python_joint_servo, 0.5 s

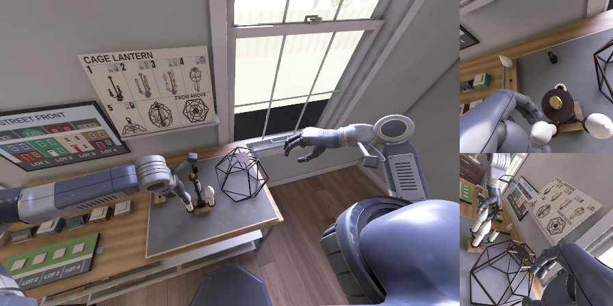R joints 97 57 -60 105 108 -87 -47, 383 -333 313, 22 27 -94, 60 72 35, 36, tips 15 21 124, 23 72 125, 6 72 125, -10 40 66, -21 39 59. L joints 33 85 -99 111 64 -80 105, 409 65 180, -27 -24 -93, -88 -32 34, 40, tips 15 -20 124, 23 -74 125, 6 -75 125, -10 -41 65, -21 -39 59. Torso joints 646. Base. Camera 109 -23 706, 65 -19 -74, -28 -96 0
right.servo_j([1.688, 1.002, -1.041, 1.831, 1.876, -1.519, -0.818])
right.gripper.move(0.036)
right.move_thumb(0.015, 0.021, 0.124)
right.move_index(0.023, 0.072, 0.125)
right.move_middle(0.006, 0.072, 0.125)
right.move_ring(-0.010, 0.040, 0.066)
right.move_little(-0.021, 0.039, 0.059)
left.servo_j([0.578, 1.484, -1.735, 1.942, 1.110, -1.394, 1.838])
left.gripper.move(0.040)
left.move_thumb(0.015, -0.020, 0.124)
left.move_index(0.023, -0.074, 0.125)
left.move_middle(0.006, -0.075, 0.125)
left.move_ring(-0.010, -0.041, 0.065)
left.move_little(-0.021, -0.039, 0.059)
torso.move(0.646)
base.move(0.000, 0.000, 0.000)

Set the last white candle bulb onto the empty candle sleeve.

right.servo_j([1.688, 0.999, -1.043, 1.831, 1.873, -1.518, -0.820])
right.gripper.move(0.035)
right.move_thumb(0.016, 0.021, 0.124)
right.move_little(-0.022, 0.040, 0.059)
left.servo_j([0.623, 1.634, -1.535, 1.905, 1.313, -1.479, 1.677])
left.gripper.move(0.048)
left.move_thumb(0.015, -0.016, 0.124)
left.move_index(0.023, -0.078, 0.125)
left.move_middle(0.006, -0.079, 0.125)
left.move_ring(-0.010, -0.040, 0.066)
torso.move(0.647)
